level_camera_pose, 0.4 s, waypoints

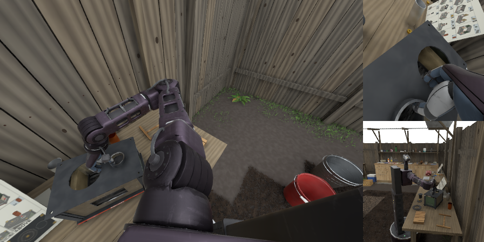R -290 470 208, 25 95 17, -87 30 -39, 21, tips 13 23 104, 21 59 104, 5 55 104, -9 36 47, -18 35 42. Base. Head -85 46. Camera 1373, 0 72 69, 100 0 0
R428618302525595517413530461021t500500500i500500500m500500500r500500500l500500500 B500500500 E500500

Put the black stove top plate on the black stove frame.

R427619302524596517413529461006t505527489i497481494m499491497
